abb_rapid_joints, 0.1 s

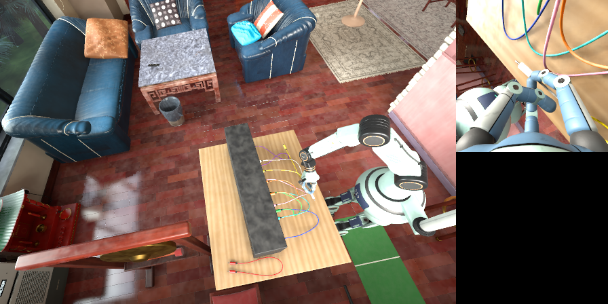R joints 23 36 113 -140 -56 -156, 378 -34 55, -11 59 -80, 14 -79 -60, 12, tips 0 28 100, 6 3 145, -6 3 145. Torso joints 304. Base. Camera 785 353 1254, 5 -51 -86, -99 6 -9
MoveAbsJ [23.4,35.7,113.3,-140.3,-56.3,-155.7], vmax, fine, tool0;
g_MoveTo 12.0;
Set_thumb [0.0,28.2,100.4];
Set_index [6.5,2.8,145.1];
Set_middle [-6.2,2.8,145.1];
Set_torso [304.4];
Set_base [0.0,0.0,0.0];

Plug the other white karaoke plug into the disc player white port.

MoveAbsJ [23.4,34.7,114.0,-140.3,-56.0,-154.8], vmax, fine, tool0;
g_MoveTo 17.4;
Set_thumb [0.0,28.0,100.4];
Set_index [-11.0,2.1,135.4];
Set_middle [10.4,0.4,135.6];
Set_base [0.1,0.0,0.0];
